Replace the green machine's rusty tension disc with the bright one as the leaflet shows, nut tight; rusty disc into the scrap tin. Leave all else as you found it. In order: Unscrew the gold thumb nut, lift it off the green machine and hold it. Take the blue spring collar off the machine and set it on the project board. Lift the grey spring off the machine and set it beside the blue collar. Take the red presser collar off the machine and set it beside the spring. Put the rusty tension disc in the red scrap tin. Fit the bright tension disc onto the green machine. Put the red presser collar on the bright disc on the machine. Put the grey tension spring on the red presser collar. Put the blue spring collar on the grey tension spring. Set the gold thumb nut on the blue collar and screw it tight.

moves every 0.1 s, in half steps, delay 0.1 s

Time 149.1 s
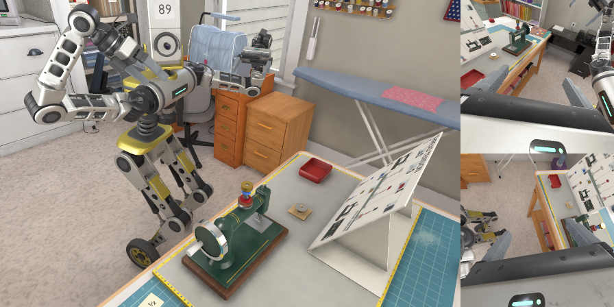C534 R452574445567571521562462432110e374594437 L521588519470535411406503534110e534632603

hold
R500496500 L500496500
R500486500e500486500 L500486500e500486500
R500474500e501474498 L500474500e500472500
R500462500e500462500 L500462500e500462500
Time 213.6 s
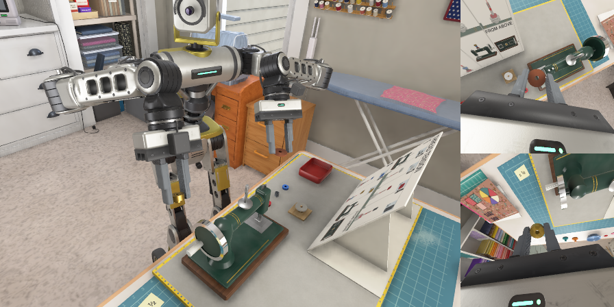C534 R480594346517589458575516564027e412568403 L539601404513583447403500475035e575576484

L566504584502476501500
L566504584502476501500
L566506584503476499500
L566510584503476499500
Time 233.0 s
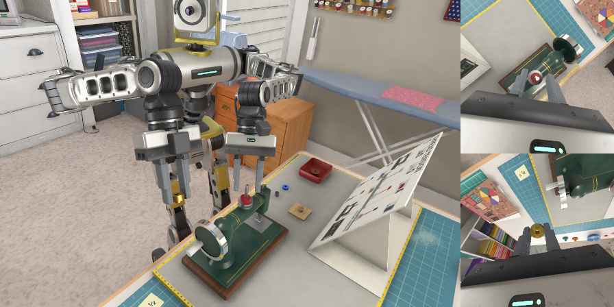C534 R480594346517589458575516564027e412568403 L515609375498587451400500504038e547576466

L530456548500492500497
L544478570502488501500
L551498585502486501500
L556508591502484501500
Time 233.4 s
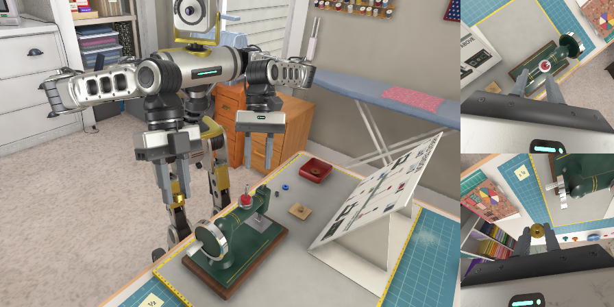C534 R480594346517589458575516564027e412568403 L522602387502587451400500497035e557572471

L555510593502484501500
L553518592502486501500
L552528590504486501497
L550546583504486501500
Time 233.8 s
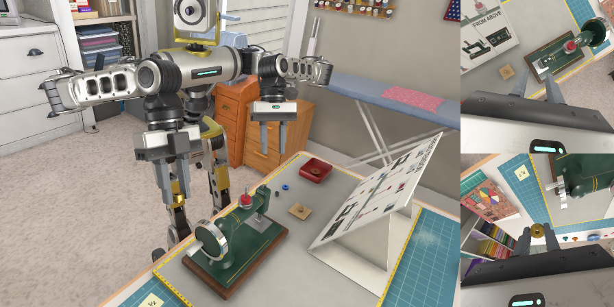C534 R480594346517589458575516564027e412568403 L534604407507587451401500486033e575574484

L545562572502490501500
L535580558502492501500
L525592544503494499500
L516600529
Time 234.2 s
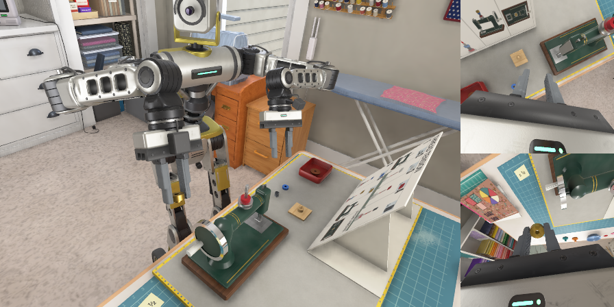C534 R481594346517589458575516564027e412568403 L543619422510588453402499478032e586581498

L511604518
L509602516e505544523
L508596513e504536520
L505574510e499534515
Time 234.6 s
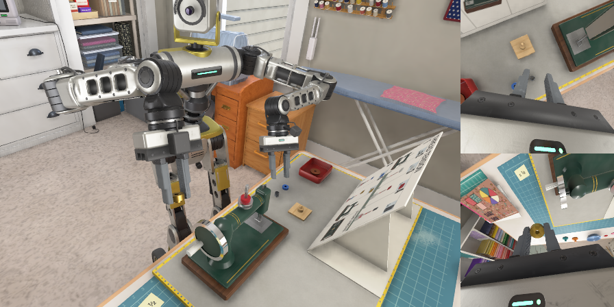C534 R481594346517589458575516564027e412568403 L546641426511588453403500478032e588592504

L504550508e499526510
L501524504
hold
hold
